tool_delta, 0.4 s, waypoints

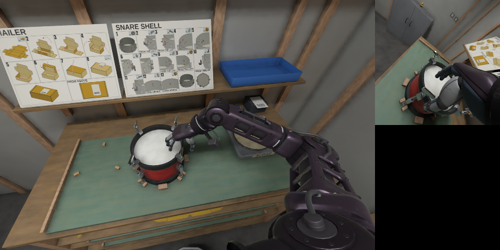R -23 455 325, -7 100 2, -100 -7 6, 65, tips 13 2 105, 20 78 107, 5 81 105, -8 34 56, -18 32 50. Base. Head -22 46. Camera 707, 0 72 69, 100 0 0

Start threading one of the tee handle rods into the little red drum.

R501498526495498500466t499520500i500487499m500481500l500500500 B500500500 E501500
